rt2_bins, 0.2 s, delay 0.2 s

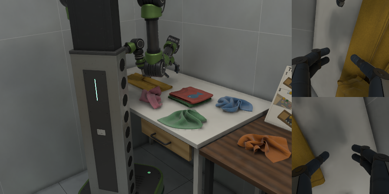R 486 -218 854, 44 -13 -89, 57 -73 38, 50, tips 0 -34 146, 12 33 147, -12 33 147. L 496 -71 849, 50 -43 -75, -69 32 -65, 47, tips 0 32 145, 12 -31 146, -12 -32 146. Base. Camera -1365 -681 1479, 87 31 -38, 32 -95 -5

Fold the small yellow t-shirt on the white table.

0 122 125 127 135 137 108 168 128 129 128 128 127 128 128 127 128 117 119 127 135 126 103 174 128 127 128 128 130 128 128 129 129 128 128 128
